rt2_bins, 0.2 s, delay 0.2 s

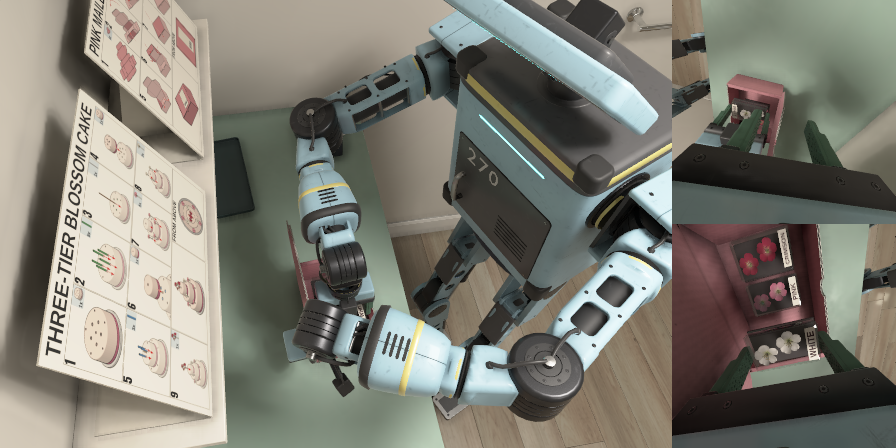R 424 -15 111, -1 1 -100, -95 30 1, 89. L 531 68 233, -7 -24 -97, 96 -27 -1, 60. Base. Camera 687 413 1184, -28 -49 -83, -87 50 0

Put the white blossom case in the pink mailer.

0 130 129 101 128 128 130 56 128 128 128 128 128 128 115 128 128 128
